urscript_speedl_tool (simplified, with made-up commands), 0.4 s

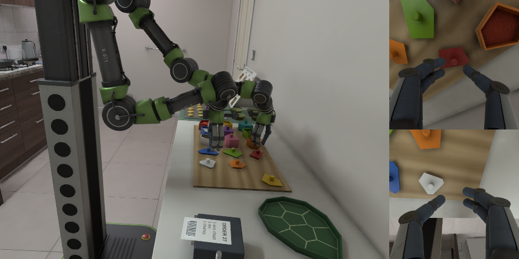R 95 391 893, 2 99 -10, 21 -10 -97, 31, tips 0 -25 145, 12 23 146, -12 24 147. L 317 440 1066, -8 99 -7, 73 10 68, 32, tips 0 25 146, 12 -24 147, -12 -24 147. Base. Camera 1353, 2 35 94, 100 -6 0

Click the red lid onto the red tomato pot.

right: speedl(in_tool([0.000, -0.001, 0.000, 0.00, 0.00, 0.00]), a=5)
right: rq_move(191)
right: set_thumb([0.000, 0.000, 0.000])
right: set_index([0.000, 0.000, 0.000])
right: set_middle([0.000, 0.000, 0.000])
left: speedl(in_tool([-0.001, 0.003, 0.032, 0.00, 0.00, 0.00]), a=5)
left: rq_move(210)
left: set_thumb([0.000, -0.014, 0.000])
left: set_index([0.000, 0.014, 0.000])
left: set_middle([0.000, 0.015, 0.000])
set_base([0.000, 0.000, 0.000])
